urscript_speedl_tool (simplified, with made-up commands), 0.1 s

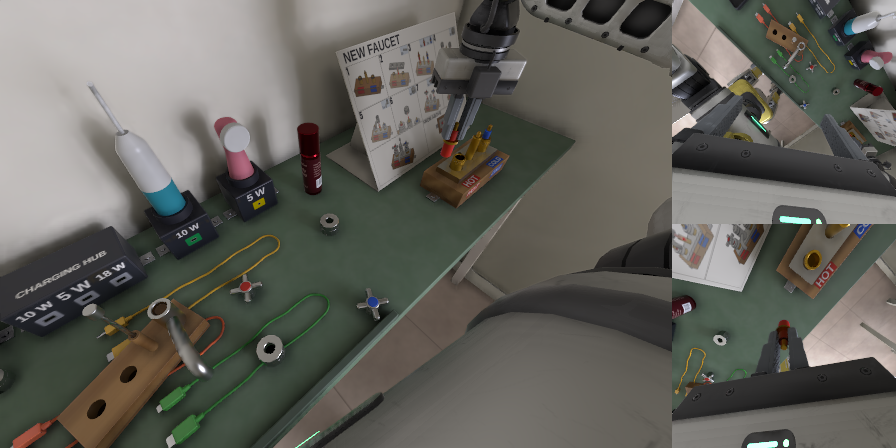R 205 265 431, -1 100 -2, 100 1 -1, 13. L -172 -64 78, 0 100 0, 28 0 96, 110. Base. Head -30 50. Camera 464, 0 77 64, 100 0 0

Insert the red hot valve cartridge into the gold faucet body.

right: speedl(in_tool([0.202, 0.115, 0.010, 0.00, 0.00, 0.00]), a=5)
right: rq_move(255)
left: speedl(in_tool([0.000, 0.000, 0.000, 0.00, 0.00, 0.00]), a=5)
left: rq_move(0)
set_base([0.000, 0.000, 0.00])
set_head([0.00, 0.00])
